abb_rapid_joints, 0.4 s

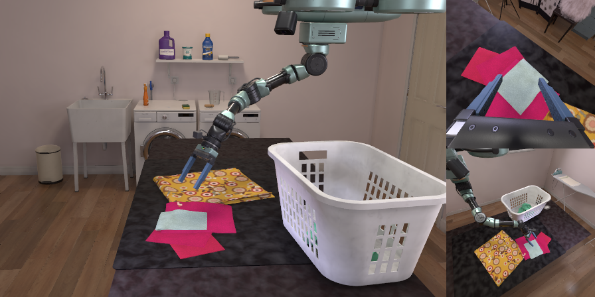R joints 0 66 -91 67 -139 50 45, 585 380 1103, 50 36 -79, 59 -81 0, 80. Torso joints 865. Camera 592 1817 1629, -8 -96 -27, -100 8 2
MoveAbsJ [0.3,65.5,-91.3,67.1,-138.9,49.6,45.1], vmax, fine, tool0;
g_MoveTo 79.8;
Set_torso [864.5];

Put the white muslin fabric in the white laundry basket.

MoveAbsJ [0.5,65.8,-91.0,67.7,-138.7,50.2,45.1], vmax, fine, tool0;
Set_torso [824.9];
